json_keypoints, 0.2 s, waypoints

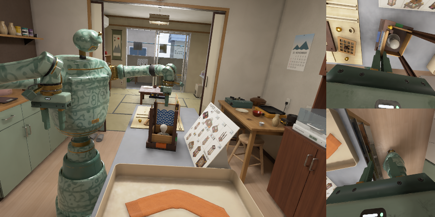R 419 -418 1120, 0 0 -100, -86 -51 0, 40. L 527 239 1079, 0 0 -100, 38 -92 0, 6. Base. Camera 1032 -777 1405, -44 85 -30, 87 48 7
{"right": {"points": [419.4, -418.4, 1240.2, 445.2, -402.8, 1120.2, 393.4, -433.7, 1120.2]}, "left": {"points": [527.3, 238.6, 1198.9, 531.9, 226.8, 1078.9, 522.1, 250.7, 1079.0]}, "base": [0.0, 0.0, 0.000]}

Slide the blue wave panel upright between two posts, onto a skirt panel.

{"right": {"points": [419.4, -418.3, 1240.2, 445.2, -402.7, 1120.2, 393.5, -433.7, 1120.2]}, "left": {"points": [528.2, 238.5, 1197.6, 534.6, 220.4, 1077.5, 519.4, 257.3, 1077.7]}, "base": [0.0, -0.2, 0.000]}
